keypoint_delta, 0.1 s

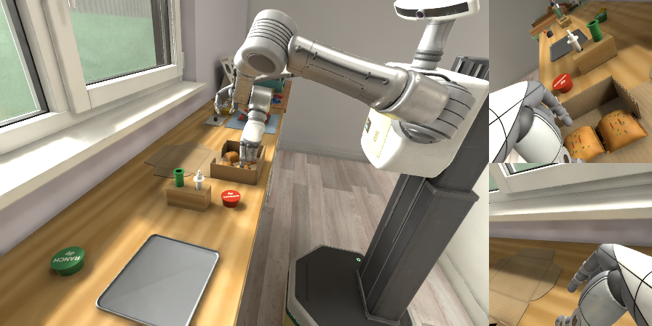R -61 341 1087, 6 71 -70, -98 18 10, 23, tips 14 24 134, 16 78 136, 7 47 80, -11 44 71. L 28 419 768, -8 100 1, 12 0 99, 32, tips 13 -17 134, 16 -84 135, 7 -47 80, -11 -43 71. Base. Camera 468, 4 48 88, 100 -7 0

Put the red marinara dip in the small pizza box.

R500500500496501500505499500t500500500i500499500m500500500r500500500 L503471484495499497493500507t500500500m500500500r500500500 B500500500
